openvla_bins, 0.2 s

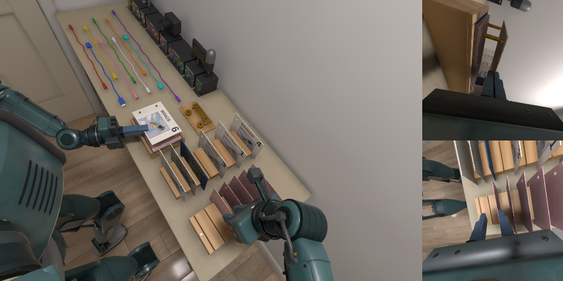R 53 180 515, -41 25 88, 79 -39 48, 26. L -213 -36 673, 96 -16 23, 11 -55 -83, 1. Base. Camera 665, 14 -51 -85

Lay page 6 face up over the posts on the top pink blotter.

140 139 125 132 141 124 60 128 128 128 128 128 128 0 128 128 128
